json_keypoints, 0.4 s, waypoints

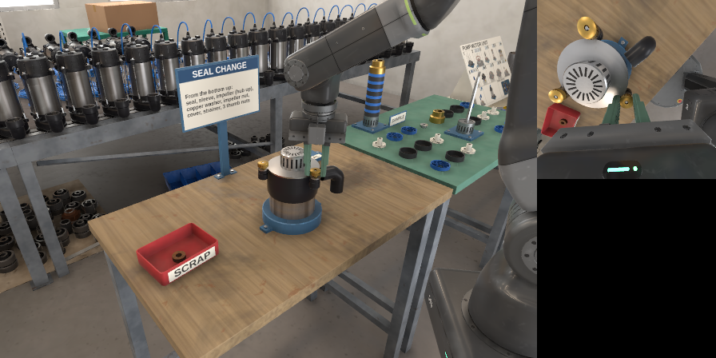R 408 -231 159, 0 0 -100, -100 3 0, 22. Camera 400 492 534, 13 -86 -49, -99 -15 -1
{"arm": {"points": [408.5, -230.6, 278.6, 429.3, -231.7, 158.5, 387.3, -230.3, 158.6]}}

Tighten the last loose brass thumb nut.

{"arm": {"points": [407.6, -229.8, 278.0, 413.9, -238.0, 158.0, 402.4, -221.6, 158.0]}}
